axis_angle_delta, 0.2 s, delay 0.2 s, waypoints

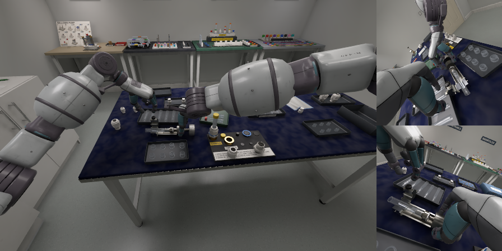R 787 21 37, 0 21 -98, 100 -1 0, 25, tips 21 26 153, 22 86 155, 9 56 78. L 848 181 103, 20 -2 -98, -3 100 -3, 18, tips 21 -31 153, 23 -85 154, 9 -55 93. Base. Head -1 40. Camera 256 -3 503, 76 -2 -65, -2 -100 0

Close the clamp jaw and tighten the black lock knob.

right position: 0.0 0.0 -0.1; rotation: 0.10 0.47 0.88 0.2; gripper: 0.9; thumb: 0.3 3.2 -0.9; index: 0.5 -3.2 -1.0; middle: 0.0 0.0 0.0
left position: -0.5 0.0 -4.0; rotation: 0.95 -0.11 -0.29 0.5; gripper: 1.8; thumb: 0.0 0.0 0.0; index: 0.0 0.0 0.0; middle: 0.0 0.0 0.0
base: 0.0 0.0 0.0
head: -0.1 0.1
